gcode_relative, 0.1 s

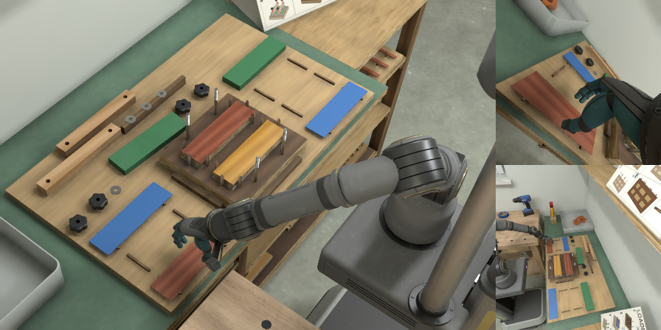R 378 339 64, 0 0 -100, 100 0 0, 46, tips 12 10 105, 18 69 105, 4 69 105. Base. Camera -124 963 1326, 34 -53 -78, -80 -59 6

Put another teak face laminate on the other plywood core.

G91 G1 X0.9 Y0.3 Z-9.0 A0.0 B0.0 C0.0 S47.1
